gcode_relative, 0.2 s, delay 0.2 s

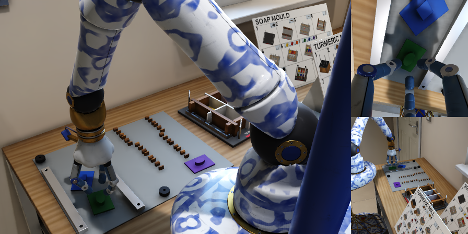R 431 135 60, -1 0 -100, -37 -93 0, 32, tips 0 -24 147, 20 12 146, -21 12 147. Base. Camera -131 470 662, 57 -62 -54, -73 -68 1

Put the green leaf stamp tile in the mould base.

G91 G1 X0.8 Y0.0 Z-11.6 A0.0 B0.0 C0.0 S32.4
